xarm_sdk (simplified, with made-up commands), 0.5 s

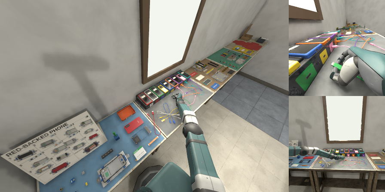R 678 582 -1, 8 76 -64, 100 -7 4, 4, tips 19 33 106, 19 59 108, 6 46 63. Base. Head 52 50. Camera -13 234 825, 40 51 -77, 79 -62 0
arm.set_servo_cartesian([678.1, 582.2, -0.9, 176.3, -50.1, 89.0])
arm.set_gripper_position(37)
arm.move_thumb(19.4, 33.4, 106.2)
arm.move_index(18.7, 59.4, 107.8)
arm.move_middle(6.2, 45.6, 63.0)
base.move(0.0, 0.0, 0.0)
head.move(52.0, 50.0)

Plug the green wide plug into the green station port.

arm.set_servo_cartesian([678.0, 582.3, -1.2, 176.3, -50.2, 89.0])
arm.set_gripper_position(150)
arm.move_thumb(17.3, 25.3, 105.9)
arm.move_index(17.3, 68.3, 106.7)
arm.move_middle(6.2, 44.5, 70.4)
base.move(0.1, 0.0, 0.0)
